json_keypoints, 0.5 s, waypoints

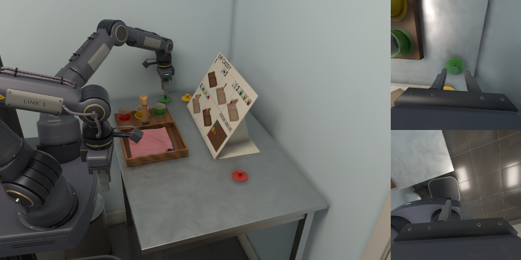R 236 -227 272, 0 0 -100, -8 -100 0, 22. L 467 636 61, 1 1 -100, -12 99 0, 44. Base. Camera 325 -945 900, 15 81 -56, 99 -17 2
{"right": {"points": [235.7, -227.9, 391.9, 237.5, -206.6, 272.0, 234.0, -248.4, 271.8]}, "left": {"points": [466.0, 635.3, 181.0, 462.8, 667.9, 61.2, 470.5, 604.0, 60.9]}, "base": [0.0, 0.0, 0.000]}

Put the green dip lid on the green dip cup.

{"right": {"points": [235.4, -227.8, 391.9, 237.3, -206.6, 272.0, 233.8, -248.4, 271.8]}, "left": {"points": [467.6, 634.2, 147.9, 463.1, 666.5, 28.0, 470.8, 602.7, 27.8]}, "base": [-0.1, 0.0, 0.000]}
